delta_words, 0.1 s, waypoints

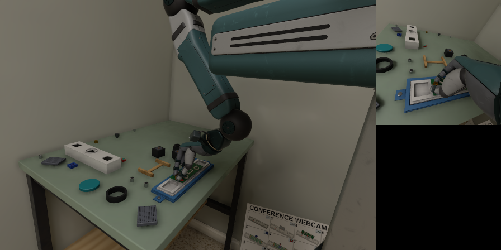R -7 295 512, -36 92 -14, -39 -1 92, 3, tips 15 33 124, 16 58 125, 6 44 67. Base. Camera 1133, 2 26 96, 100 -8 0

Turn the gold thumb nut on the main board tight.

R right 2 down 1 away 1 tipnear 3 cw 10 tipleft 9 close 3t502509497i501491497m500500497 B500500500
